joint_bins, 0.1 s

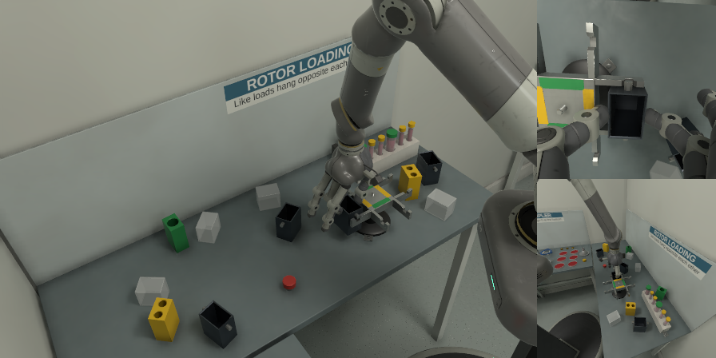R joints 12 42 -30 120 33 33 -124, 411 -282 121, -1 -1 -100, 75 66 -1, 41, tips 0 -33 175, 30 95 176, 0 31 178, -30 95 176. Torso joints 856. Base. Camera 412 621 980, 17 -74 -65, -98 -17 -6

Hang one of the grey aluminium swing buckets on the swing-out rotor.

129 129 128 128 128 128 127 73 128 127 128 128 128 128 128 129 128 128 128 128 128 128 128 128
